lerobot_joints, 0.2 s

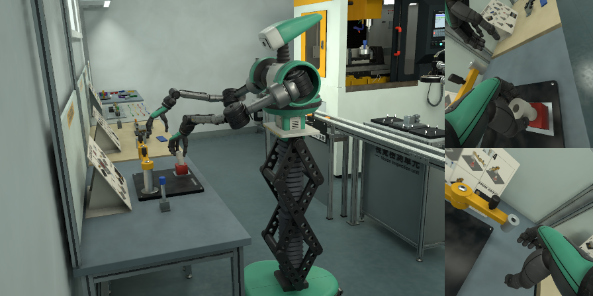R joints 41 49 -29 82 48 -67 14, 588 -378 225, 0 -1 -100, 100 -2 0, 70, tips 15 4 124, 21 89 125, 4 90 125, -12 90 122, -28 91 109. L joints 64 -7 -85 56 56 -45 12, 489 -216 129, 2 0 -100, -57 82 -2, 35, tips 15 -22 124, 21 -71 125, 4 -72 126, -12 -65 122, -28 -66 109. Torso joints 425. Base. Camera 673 1885 717, -18 -95 -26, -98 20 -5
{"right_j1.pos": 41.0, "right_j2.pos": 49.2, "right_j3.pos": -29.0, "right_j4.pos": 81.7, "right_j5.pos": 48.1, "right_j6.pos": -66.9, "right_j7.pos": 14.0, "right_grip.pos": 73, "right_thumb_x.pos": 14.9, "right_thumb_y.pos": 4.3, "right_thumb_z.pos": 124.4, "right_index_x.pos": 20.7, "right_index_y.pos": 89.5, "right_index_z.pos": 125.4, "right_middle_x.pos": 3.6, "right_middle_y.pos": 89.8, "right_middle_z.pos": 125.3, "right_ring_x.pos": -12.2, "right_ring_y.pos": 90.1, "right_ring_z.pos": 121.7, "right_little_x.pos": -27.7, "right_little_y.pos": 91.2, "right_little_z.pos": 108.5, "left_j1.pos": 64.3, "left_j2.pos": -6.8, "left_j3.pos": -84.8, "left_j4.pos": 56.4, "left_j5.pos": 55.6, "left_j6.pos": -45.3, "left_j7.pos": 11.9, "left_grip.pos": 36, "left_thumb_x.pos": 14.8, "left_thumb_y.pos": -22.1, "left_thumb_z.pos": 124.0, "left_index_x.pos": 20.7, "left_index_y.pos": -71.1, "left_index_z.pos": 125.3, "left_middle_x.pos": 4.1, "left_middle_y.pos": -72.5, "left_middle_z.pos": 125.6, "left_ring_x.pos": -12.4, "left_ring_y.pos": -64.7, "left_ring_z.pos": 121.7, "left_little_x.pos": -27.9, "left_little_y.pos": -66.5, "left_little_z.pos": 109.1, "t1.pos": 425.5, "forward.pos": 0.0, "left.pos": 0.0, "turn_left.pos": 0.0}

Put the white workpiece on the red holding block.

{"right_j1.pos": 41.1, "right_j2.pos": 49.3, "right_j3.pos": -28.9, "right_j4.pos": 81.9, "right_j5.pos": 48.1, "right_j6.pos": -67.1, "right_j7.pos": 14.1, "right_grip.pos": 73, "right_thumb_x.pos": 14.8, "right_thumb_y.pos": 4.1, "right_thumb_z.pos": 124.4, "right_index_x.pos": 20.7, "right_index_y.pos": 89.8, "right_index_z.pos": 125.4, "right_middle_x.pos": 3.7, "right_middle_y.pos": 89.7, "right_middle_z.pos": 125.2, "right_ring_x.pos": -12.1, "right_ring_y.pos": 90.1, "right_ring_z.pos": 121.7, "right_little_x.pos": -27.6, "right_little_y.pos": 91.4, "right_little_z.pos": 108.5, "left_j1.pos": 64.5, "left_j2.pos": -7.3, "left_j3.pos": -87.6, "left_j4.pos": 54.4, "left_j5.pos": 57.3, "left_j6.pos": -42.5, "left_j7.pos": 12.1, "left_grip.pos": 21, "left_thumb_x.pos": 17.6, "left_thumb_y.pos": -55.5, "left_thumb_z.pos": 112.8, "left_index_x.pos": 19.9, "left_index_y.pos": -49.7, "left_index_z.pos": 119.1, "left_middle_x.pos": 4.8, "left_middle_y.pos": -57.6, "left_middle_z.pos": 120.7, "left_ring_x.pos": -12.4, "left_ring_y.pos": -64.7, "left_ring_z.pos": 121.7, "left_little_x.pos": -27.9, "left_little_y.pos": -66.3, "left_little_z.pos": 109.1, "t1.pos": 424.4, "forward.pos": -0.1, "left.pos": -0.2, "turn_left.pos": 0.0}
